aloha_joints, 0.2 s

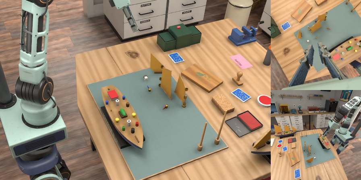R joints -45 12 -20 91 -16 65 51, 526 162 402, 33 -19 -92, -36 -93 7, 17. Torso joints 444. Base. Camera -90 -999 1254, 35 64 -69, 89 -46 3
[-0.780, 0.218, -0.343, 1.588, -0.280, 1.135, 0.896, 0.12, 0.444, 0.000, 0.000, 0.000]

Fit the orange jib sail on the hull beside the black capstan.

[-0.656, 0.315, -0.254, 1.548, -0.220, 1.095, 0.864, 0.12, 0.443, 0.000, 0.000, 0.000]
